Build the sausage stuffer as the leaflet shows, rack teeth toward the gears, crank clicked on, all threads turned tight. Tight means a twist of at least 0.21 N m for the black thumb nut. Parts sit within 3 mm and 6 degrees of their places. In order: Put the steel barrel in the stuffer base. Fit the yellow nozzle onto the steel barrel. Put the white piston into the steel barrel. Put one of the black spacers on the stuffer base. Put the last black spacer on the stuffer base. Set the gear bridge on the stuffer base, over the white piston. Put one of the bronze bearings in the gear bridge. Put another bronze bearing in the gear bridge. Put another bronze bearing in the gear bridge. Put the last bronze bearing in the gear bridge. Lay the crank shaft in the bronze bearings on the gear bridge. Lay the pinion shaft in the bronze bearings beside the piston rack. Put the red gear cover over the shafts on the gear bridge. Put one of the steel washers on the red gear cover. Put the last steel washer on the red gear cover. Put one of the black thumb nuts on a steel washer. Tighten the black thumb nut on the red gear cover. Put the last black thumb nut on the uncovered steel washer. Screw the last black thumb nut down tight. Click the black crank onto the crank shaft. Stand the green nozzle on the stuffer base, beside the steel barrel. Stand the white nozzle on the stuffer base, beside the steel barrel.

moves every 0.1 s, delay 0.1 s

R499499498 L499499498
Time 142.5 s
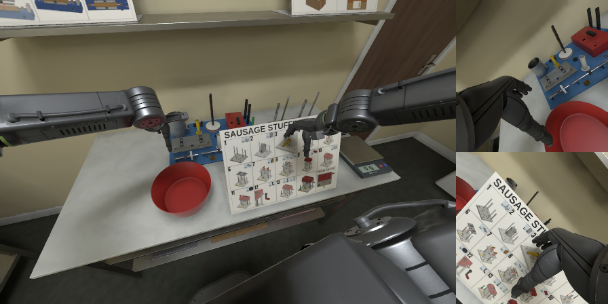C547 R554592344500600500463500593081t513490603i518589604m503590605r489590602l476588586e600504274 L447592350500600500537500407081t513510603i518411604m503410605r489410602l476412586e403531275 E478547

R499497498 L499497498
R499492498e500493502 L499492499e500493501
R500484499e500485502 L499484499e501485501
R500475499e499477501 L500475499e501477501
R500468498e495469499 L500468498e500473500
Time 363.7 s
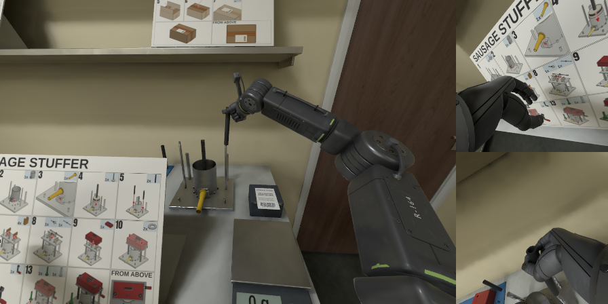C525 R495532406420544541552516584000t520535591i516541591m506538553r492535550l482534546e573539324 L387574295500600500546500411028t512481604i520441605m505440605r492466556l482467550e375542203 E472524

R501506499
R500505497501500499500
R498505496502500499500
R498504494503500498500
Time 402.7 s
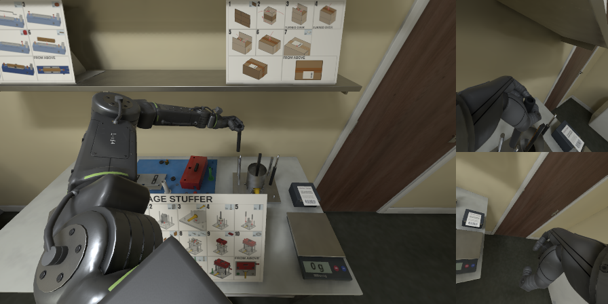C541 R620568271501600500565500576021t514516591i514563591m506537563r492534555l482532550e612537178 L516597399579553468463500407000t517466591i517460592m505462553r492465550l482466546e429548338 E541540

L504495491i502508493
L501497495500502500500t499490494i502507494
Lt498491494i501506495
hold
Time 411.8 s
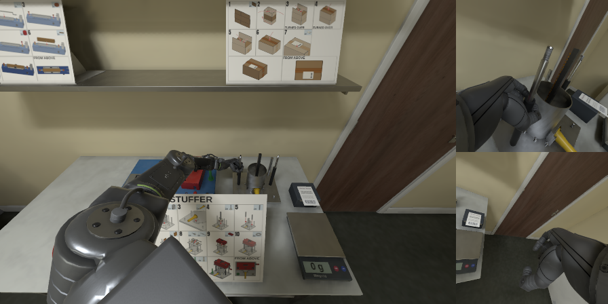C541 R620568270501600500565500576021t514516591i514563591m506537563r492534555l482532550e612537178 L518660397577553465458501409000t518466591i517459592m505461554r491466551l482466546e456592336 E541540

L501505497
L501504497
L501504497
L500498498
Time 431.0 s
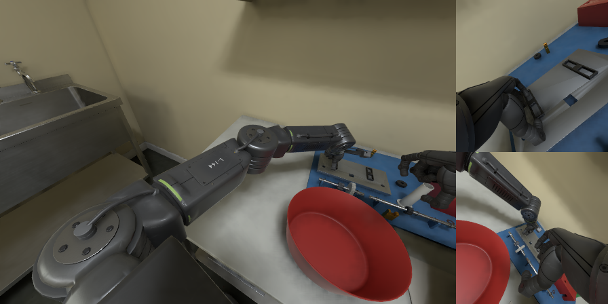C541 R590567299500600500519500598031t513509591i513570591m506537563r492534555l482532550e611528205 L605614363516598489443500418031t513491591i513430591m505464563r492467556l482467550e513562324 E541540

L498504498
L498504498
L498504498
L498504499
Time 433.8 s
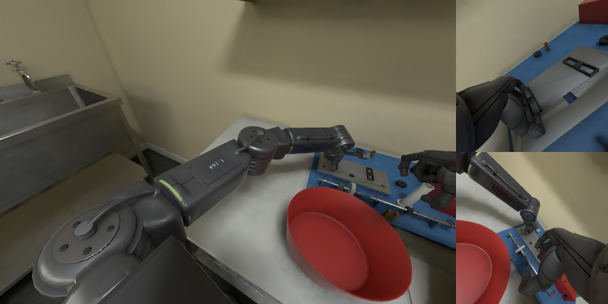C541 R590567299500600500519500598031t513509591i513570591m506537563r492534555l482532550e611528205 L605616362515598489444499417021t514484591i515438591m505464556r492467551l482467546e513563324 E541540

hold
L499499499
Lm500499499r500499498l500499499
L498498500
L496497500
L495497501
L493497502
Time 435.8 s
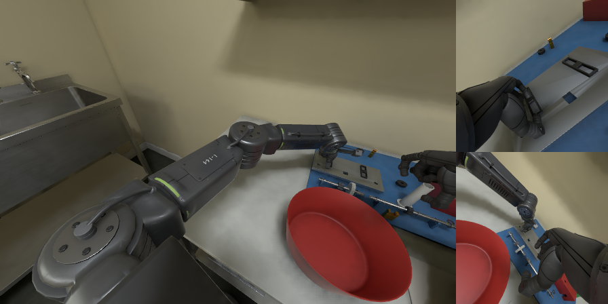C541 R590567299500600500519500598031t513509591i513570591m506537563r492534555l482532550e611528205 L600615365515598489444500417021t514484591i514437592m505462553r492465547l481465543e507562329 E541540

L480496509
L479495511
L477495512
L474496513t503473486i505527484r499499500
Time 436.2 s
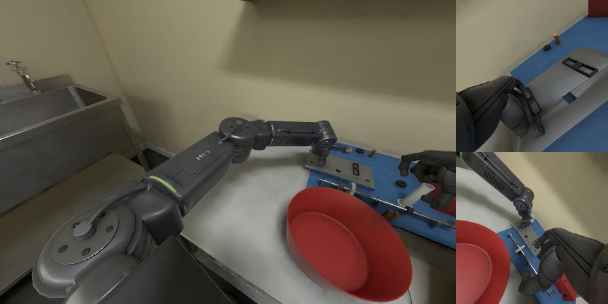C541 R590567299500600500519500598031t513509591i513570591m506537563r492534555l482532550e611528205 L594615368516598489444500417021t514484591i514437592m505462553r492465547l481465543e501561333 E541540

L472497514e478496513
L470498515
L469499517
L468500517
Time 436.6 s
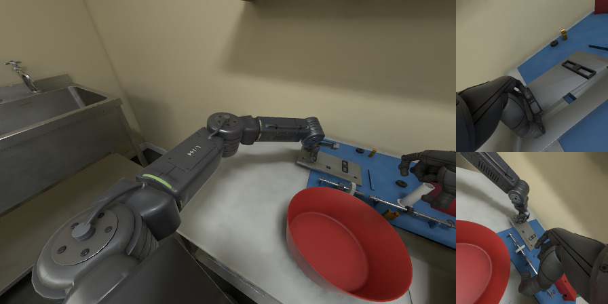C541 R590567299500600500519500598031t513509591i513570591m506537563r492534555l482532550e611528205 L587614373516598489443500417021t515483591i514437592m505462553r491464547l481465543e493560338 E541540

L469499517
L470500516
L470500515
L471500513
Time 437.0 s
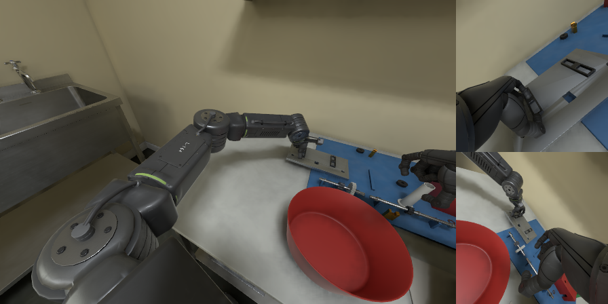C541 R590566299500600500519500598031t513509591i513570591m506537563r492534555l482532550e611527205 L577614379516598489444500417021t515483592i514437592m505462553r491464547l481465543e485560341 E541540

L472500512
L473500511e481499505
L473500510e480498504
L473500509e481497504
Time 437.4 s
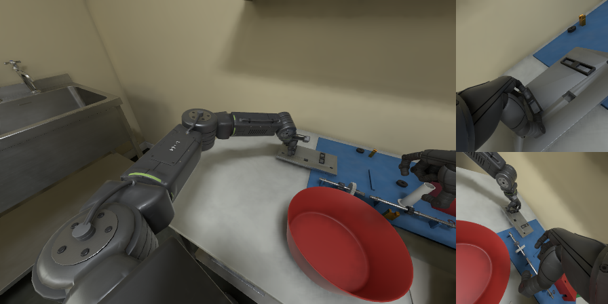C541 R590566299500600500519500598031t513509591i513570591m506537563r492534555l482532550e611527205 L568615383516598489444500417021t515483592i514437592m505462553r491464547l481465543e477560343 E541540

L474500508
L474500506
L474500504
L474500502
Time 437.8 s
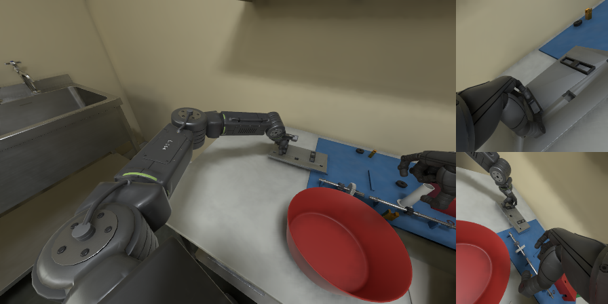C541 R590567299500600500519500598031t513509591i513570591m506537563r492534555l482532550e612528205 L560616386516598489444500417021t515483592i514437592m505462553r491464547l481465543e470560344 E541540

L475499500
L475499499
L475499499
L474500497
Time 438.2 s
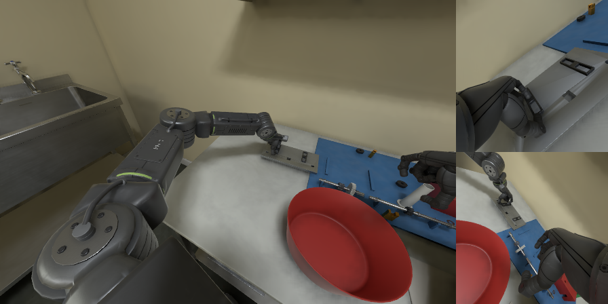C541 R590567299500600500519500598031t513509591i513570591m506537563r492534555l482532550e612528205 L552617387516598489444500417021t516483592i514437592m505462553r491464547l481465543e462560345 E541540

L474500495
L474500492
L474499489
L475499488
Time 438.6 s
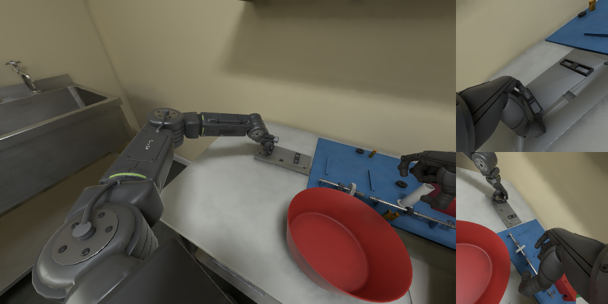C541 R590567299500600500519500598031t513509591i513570591m506537563r492534555l482532550e612528205 L544618386516598489444500417021t516483592i513437592m505462553r491464547l481465543e454560344 E541540

L475499487
L478499488
L482499490
L488498493t500473485
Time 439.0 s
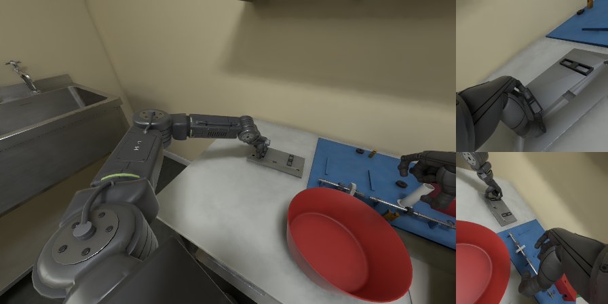C541 R590567299500600500519500598031t513509591i513570591m506537563r492534555l482532550e612528205 L536618382516598489444500417021t516483592i513437592m505462553r491464547l481465543e445560343 E541540

hold
hold
hold
hold
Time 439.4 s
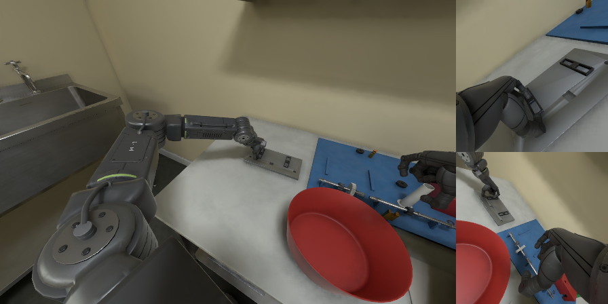C541 R590567299500600500519500598031t513509591i513570591m506537563r492534555l482532550e612528205 L533618381516598489444500417021t516483592i513437592m505462553r491464547l481465543e442560342 E541540

hold
hold
L501497498
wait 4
L500498498t500473485
L500499498e503497501
L500501497
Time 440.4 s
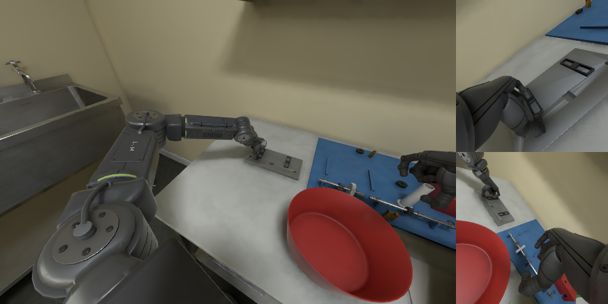C541 R590567299500600500519500598031t513509591i513570591m506537563r492534555l482532550e612528205 L534618381516598489444500417021t515483592i513437592m505462553r491464547l481465543e443560342 E541540

L500501498
L500502497
L501502498
L501502497
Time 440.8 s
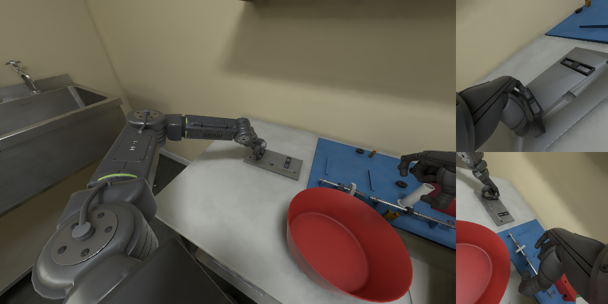C541 R590567299500600500519500598031t513509591i513570591m506537563r492534555l482532550e612528205 L534619381516598489444500417021t515483592i513437592m505462553r491464547l481465543e443560343 E541540

L500497499
hold
hold
Lt500473485i506528485
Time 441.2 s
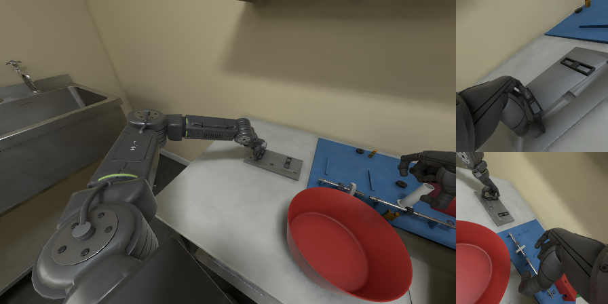C541 R590567300500600500519500598031t513509591i513570591m506537563r492534555l482532550e612528205 L534619381516598489444500417021t515483592i513437592m505462553r491464547l481465543e443560343 E541540

hold
hold
R495506509500501501500t500501500i500499500
R490513521501502502500 L500498498500501501500
R483522536501503503500
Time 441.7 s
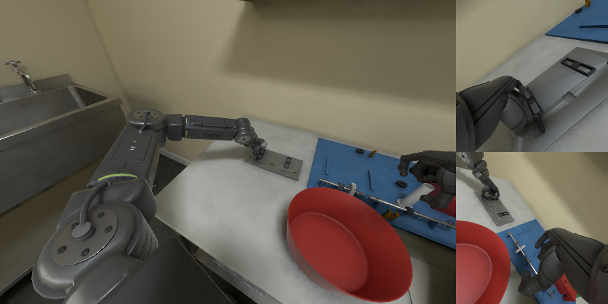C541 R590567300500600500519500598031t513510591i513570591m506537563r492534555l482532550e612528206 L534619381516598489444500417021t514483592i513437592m505462553r491464547l481465543e443560343 E541540

R478528547501504504500
R475532553502505504500e486507559
R474534556502505504500
R474535556503506504500 Lt500474484
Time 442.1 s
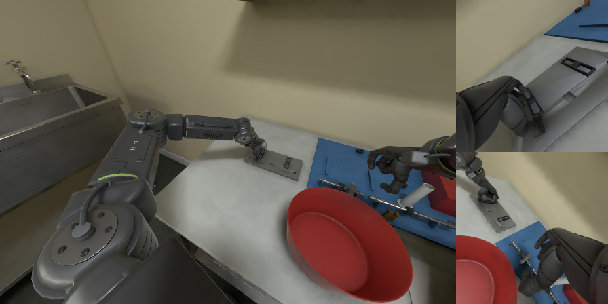C541 R584575314496600500523501597030t513510591i513569591m506537563r492534555l482532550e609529220 L534619381515598489443499418021t514483592i513437592m505462553r491464547l481465543e443560343 E541540

R474535556503506504500
R474535556503505504500
R474535555503505504500e470524555
R475534553503505504500e467525552
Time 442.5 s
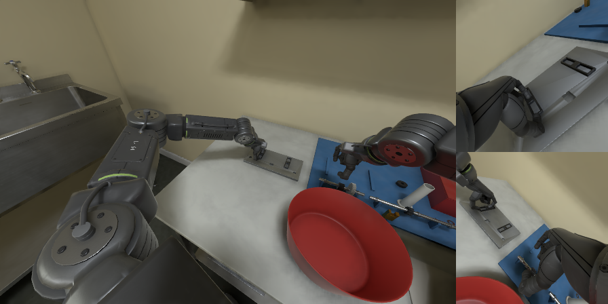C541 R576587332491600502529500596030t513510591i513569591m506537563r492534555l482532550e603534239 L534619380515598489443500418021t514482592i513437592m505462553r491464547l481465543e443560343 E541540

R476534550503505504500e466528547
R478533546502505504500e465529542
R480532542502504503500
R481531540502504503500
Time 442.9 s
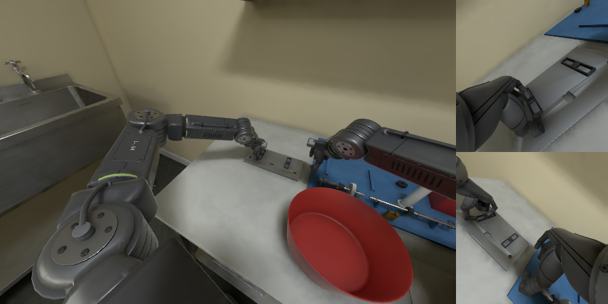C541 R568598349487599504533501594030t513510591i513569591m506537563r492534555l482532550e592543254 L534619380515598489443500418021t514482592i513437592m505462553r491464547l481465543e443560342 E541540

R482530538503504503500e462540531
R484527533e464541527
R487523526502503502500e466537520
R492515516e475525514
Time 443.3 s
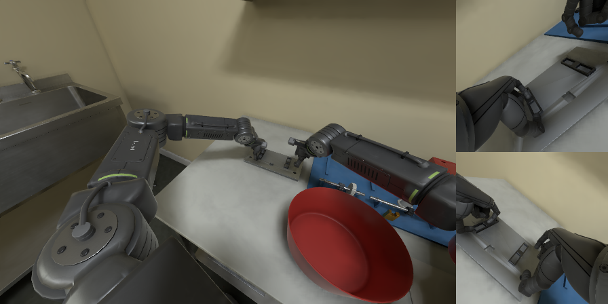C541 R562607362483598506537501593030t513510591i513569591m506537563r492534555l482532550e581553265 L534619380515598489443500418021t514482592i513437592m505462553r491464547l481465543e443560342 E541540

hold
R498503501
hold
hold
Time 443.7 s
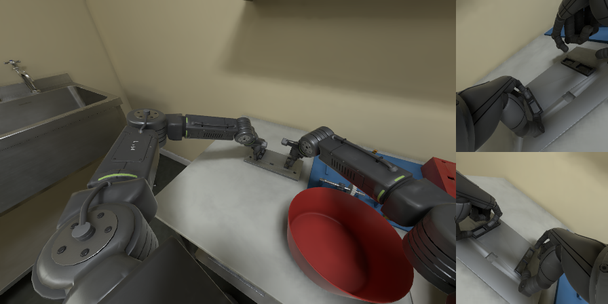C541 R560611367482598507539501592030t513510591i513569591m506537563r492534555l482532550e575559268 L534619380515598489443500418021t514482592i513437592m505462553r491464547l481465543e443560342 E541540

hold
hold
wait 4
R500508497500501500500 L499499498500500500500t499484492i504518493
R500516497501502500500e498517499 Lt500498500i500502500
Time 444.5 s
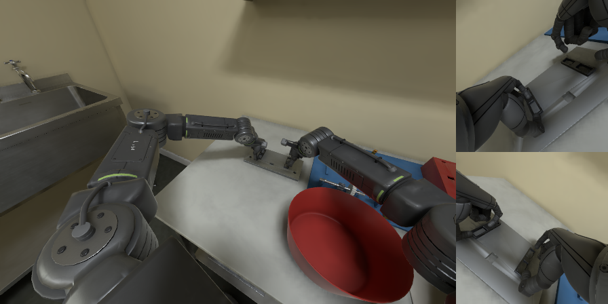C541 R560611367482598507539500592030t513510591i513569591m506537563r492534555l482532550e575559268 L534619380515598489443500418021t514482592i513437592m505462553r491464547l481465543e443560342 E541540

R500520497e497521500 Lt500501500i500499500
R500518497501502500500e497520500 Lt500502500i499498500
R500512498 Lt500502500
R500506498 Lt499503500i499498500
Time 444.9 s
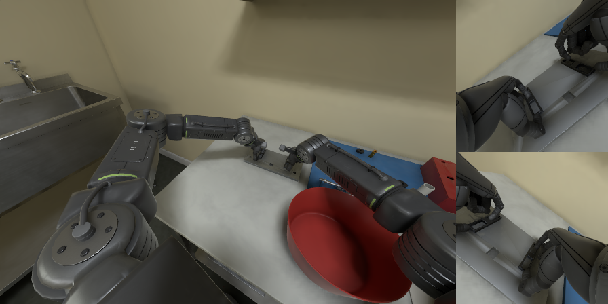C541 R560618367483598508541500591030t513510591i513569591m506537563r492534555l482532550e575564268 L534619380515598489443500418024t514484592i513434593m505462553r491464547l481465543e443560342 E541540

R500502498500500500500 L500499499
R500500498
hold
hold
Lt500501499i500501499m500501503r500500501l500500501
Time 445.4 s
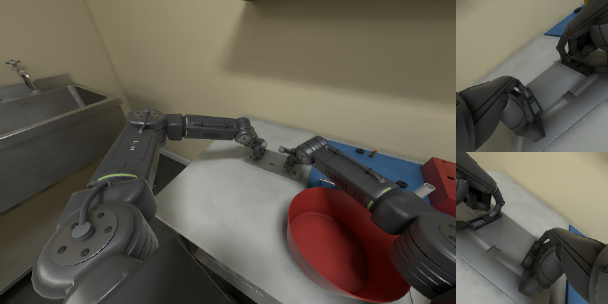C541 R560619367483598508541500591030t513510591i513569591m506537563r492534555l482532550e575566268 L534619380515598489443499418027t513487592i513432593m505462553r491464547l481465543e443560342 E541540

R500500498 L500500498t500500499i500502499m500502506r500502505l501502504
R500501498 L501501498t500500499m500502506r500501504l500501503
R500502498 L501502499m500500506l501501505
R500503498 L501502499i500501500r500500502
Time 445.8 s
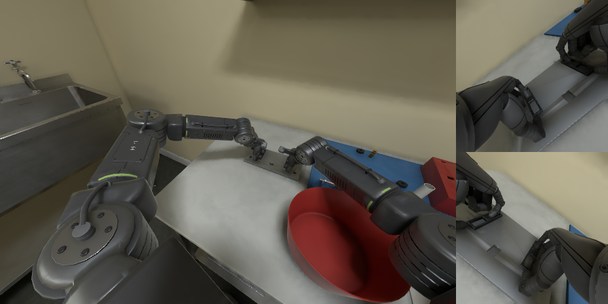C541 R560619367483598508541500591030t513510591i513569591m506537563r492534555l482532550e575566268 L534619380515598489443499418026t513487591i513434592m505464558r491465551l482467546e443560342 E541540

R500503498 L500503499i500502499m500500503r501501504l501501504
R500503498 L500503499t500495499i501505499m500500501l500500501
R500504499t500499500 L500504499t500492499i501508498m500500497r500500499l500500498
R500499499 L500499499i501508498m500500497l501500498
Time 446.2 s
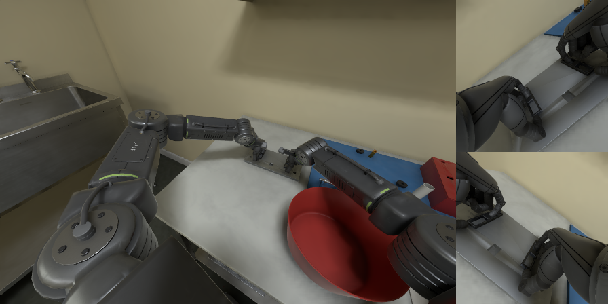C541 R560620367483598508541500591029t513511591i513569591m506537563r492534555l482532550e575567268 L534620381515598489443500418023t513485590i513435591m505464562r492466555l482467549e444560343 E541540

Lt500494499m500500497l501500498
Lm500500497r500500498l501499498
Li501508499r500500498l500500498
Lt500493499m500500497r500500498l500500498
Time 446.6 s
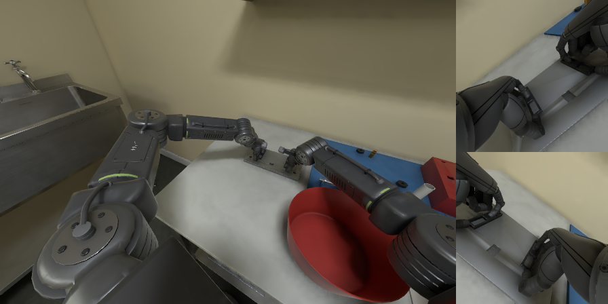C541 R560620367483598508541500591030t513510591i513569591m506537563r492534555l482532550e574567268 L534620381515598489443499418021t513484590i514436591m505463557r492466551l483467546e444560343 E541540

hold
R500500498500500500500 Lt500498499i500504499m500500498r500500498l500499498
Lt500499499i500502499m500499499r500499499l500499499
R500501498t501504500i501496500 L500500498t500497499i501505499m500500501l500499500
Rt501505500i501495500 Lt500492498i501510497m500500501
